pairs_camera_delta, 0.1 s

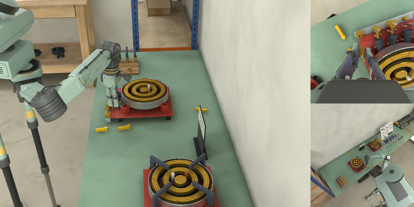R -179 -11 1634, 2 84 55, 27 -53 80, 18. Base. Camera 1005, -1 -83 -56

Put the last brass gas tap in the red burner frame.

position x=-16 y=-34 z=+49 rotation rx=+0.5 ry=-1.3 rz=-0.7 grip=-18 | base forward=+0 left=+0 turn_left=+0.0
